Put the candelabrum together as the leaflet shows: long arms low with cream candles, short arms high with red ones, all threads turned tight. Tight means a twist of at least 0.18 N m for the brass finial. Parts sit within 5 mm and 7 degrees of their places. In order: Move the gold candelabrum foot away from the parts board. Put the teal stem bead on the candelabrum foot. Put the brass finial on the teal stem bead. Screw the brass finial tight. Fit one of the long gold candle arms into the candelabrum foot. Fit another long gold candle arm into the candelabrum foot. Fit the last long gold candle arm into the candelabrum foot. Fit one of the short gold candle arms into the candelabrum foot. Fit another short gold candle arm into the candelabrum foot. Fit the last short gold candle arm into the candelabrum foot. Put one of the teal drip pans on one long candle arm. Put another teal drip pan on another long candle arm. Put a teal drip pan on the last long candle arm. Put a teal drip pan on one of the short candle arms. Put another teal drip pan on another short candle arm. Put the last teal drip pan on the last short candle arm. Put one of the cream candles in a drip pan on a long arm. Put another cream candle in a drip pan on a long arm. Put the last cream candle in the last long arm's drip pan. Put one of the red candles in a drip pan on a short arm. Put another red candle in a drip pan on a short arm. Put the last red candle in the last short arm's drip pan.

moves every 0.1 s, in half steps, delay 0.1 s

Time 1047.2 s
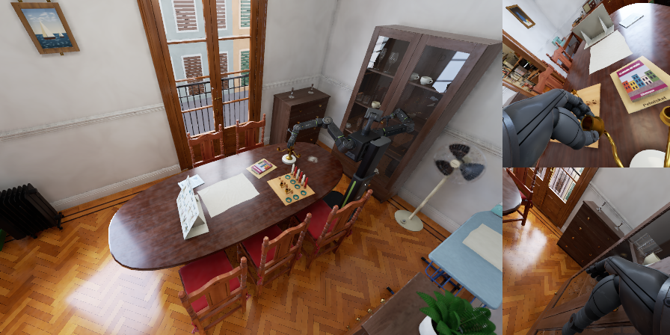C542 R881795779500600500448500585080t513490603i518589604m503590605r489590602l476588586e879752688 L602817686499600501549499587018t513477605i521445605m505447605r492464547l482464543e689756705

L498498496
hold
hold
L506506508500498496500e498496498
L511510520498498492500e494494496
L511510518498500492500e494494496
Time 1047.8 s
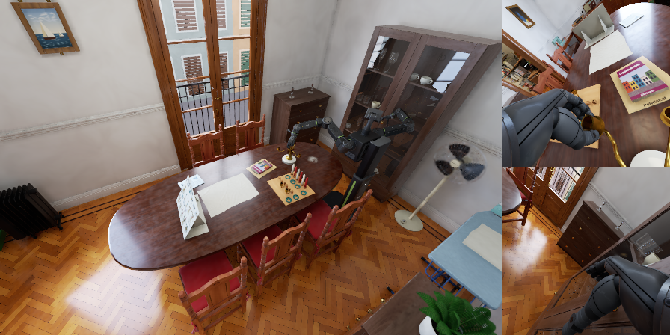C542 R881795779500600500448500585080t513490603i518589604m503590605r489590602l476588586e879752688 L603817687500600501548499588018t514477604i520445605m505447605r492464547l482464543e688756704

hold
hold
hold
hold
L500500498
L498504500e496494496
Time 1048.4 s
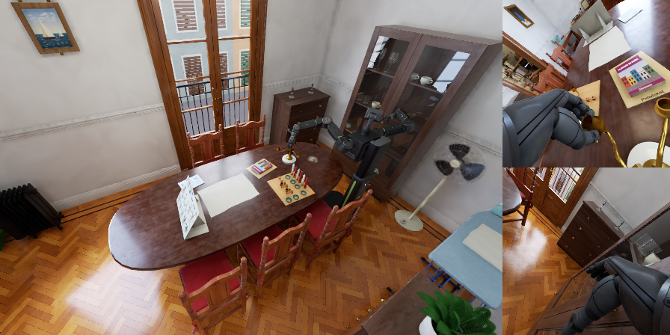C542 R881795779500600500448500585080t513490603i518589604m503590605r489590602l476588586e879752688 L604818689503600500549498587018t514477604i520445605m505447605r492464547l482464543e688755704

L500508500e494494496
L500512498498500500500e492494496
L500512498496500500500e494500498
L500512500494500502500e500506502
L500510500e502506502
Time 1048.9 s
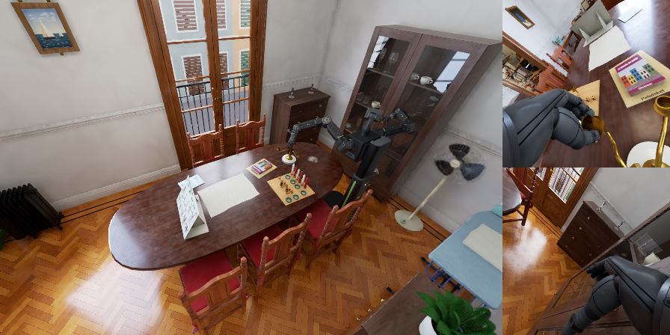C542 R881795779500600500448500585080t513490603i518589604m503590605r489590602l476588586e879752688 L604820689502600498548500587018t514477604i520445605m505447605r492464547l482464543e687755703

Le502504502
Lt500482494
hold
hold
L500504498492500504500
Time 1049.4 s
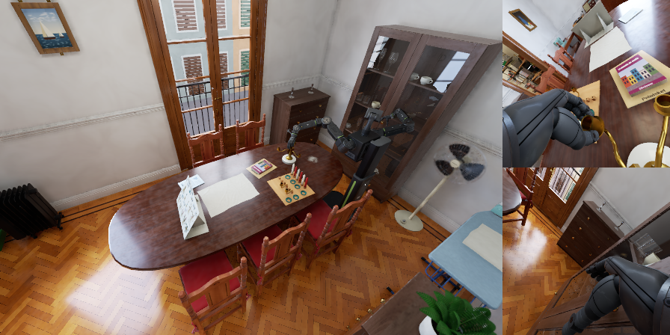C542 R881795779500600500448500585080t513490603i518589604m503590605r489590602l476588586e879752688 L604821689502600497549502587018t513477604i520445605m505447605r492464547l482464543e687755704

L500510500486500508500e508520510
L500516500486500508500e506518508
L500516498e500508502
L498512494500500500500e490494494
L496508490508500496500e484482487
